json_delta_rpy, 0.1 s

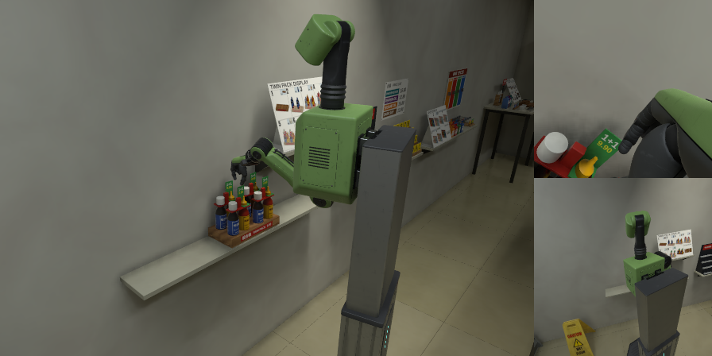R 526 -314 256, 18 -15 -97, 90 -36 22, 17, tips 15 24 124, 16 69 125, 7 44 72, -10 40 65. Base. Camera -258 984 844, 42 -83 -36, -89 -45 2

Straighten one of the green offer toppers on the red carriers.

{"arm": {"position": {"x": 12.6, "y": -2.9, "z": -2.2}, "rotation": {"roll": 0.4, "pitch": -2.4, "yaw": 0.4}, "grip": 0.19}}
